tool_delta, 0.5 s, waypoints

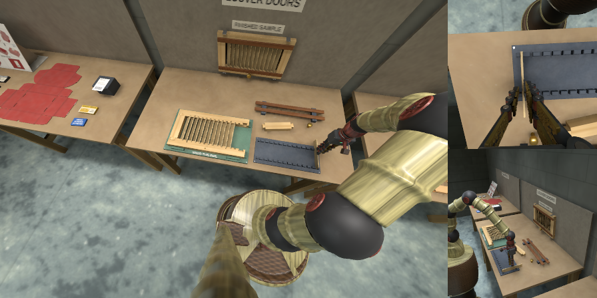R 554 777 335, -1 100 0, -98 -1 19, 16. Base. Head 11 66. Camera 847, 0 91 41, 100 0 0

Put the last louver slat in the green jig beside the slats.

R499502500 B500500500
